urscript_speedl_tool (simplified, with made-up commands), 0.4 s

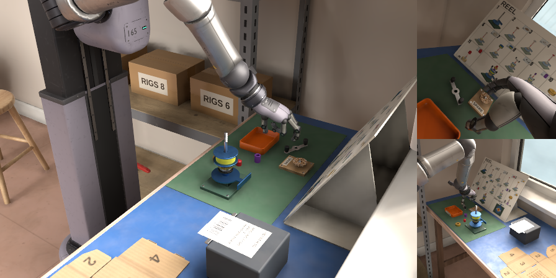R 172 573 1000, 15 96 22, 89 -3 -46, 64, tips 13 1 104, 20 78 105, 5 77 105, -8 34 55. Base. Camera 652, -1 51 86, 100 1 0

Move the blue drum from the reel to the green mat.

speedl(in_tool([-0.165, -0.095, -0.151, 0.01, -0.33, -0.27]), a=5)
rq_move(57)
set_thumb([0.000, -0.009, -0.001])
set_index([0.000, 0.003, -0.001])
set_middle([0.000, 0.003, 0.000])
set_ring([0.000, 0.000, 0.005])
set_base([0.000, 0.000, 0.000])
